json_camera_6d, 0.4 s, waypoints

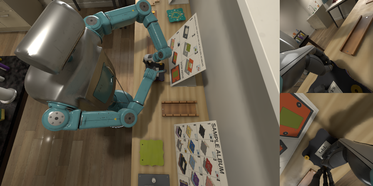R 108 -180 937, 17 -74 65, 0 66 75, 4, tips 15 37 125, 21 57 125, 4 56 125. L 74 -228 970, 7 31 95, 93 33 -18, 3, tips 21 -40 123, 24 -58 124, 6 -57 124. Base. Camera 1718, -6 -32 -95
{"right": {"position": [0.108, -0.180, 0.937], "rotation": [0.986, 0.122, -0.113, 0.004, 0.659, 0.752], "gripper": 0.004, "thumb": [0.015, 0.037, 0.125], "index": [0.021, 0.057, 0.125], "middle": [0.004, 0.056, 0.125]}, "left": {"position": [0.074, -0.228, 0.970], "rotation": [0.371, -0.890, 0.263, 0.925, 0.332, -0.182], "gripper": 0.003, "thumb": [0.021, -0.040, 0.123], "index": [0.024, -0.058, 0.124], "middle": [0.006, -0.057, 0.124]}, "base": [0.000, 0.000, 0.000]}

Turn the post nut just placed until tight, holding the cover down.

{"right": {"position": [0.109, -0.176, 0.948], "rotation": [0.986, 0.120, -0.113, 0.009, 0.646, 0.763], "gripper": 0.012, "thumb": [0.014, 0.036, 0.125], "index": [0.021, 0.057, 0.125], "middle": [0.003, 0.071, 0.128]}, "left": {"position": [0.076, -0.226, 0.982], "rotation": [0.741, -0.651, 0.165, 0.668, 0.692, -0.273], "gripper": 0.000, "thumb": [0.016, -0.048, 0.120], "index": [0.023, -0.053, 0.123], "middle": [0.006, -0.056, 0.123]}, "base": [0.000, 0.000, 0.000]}
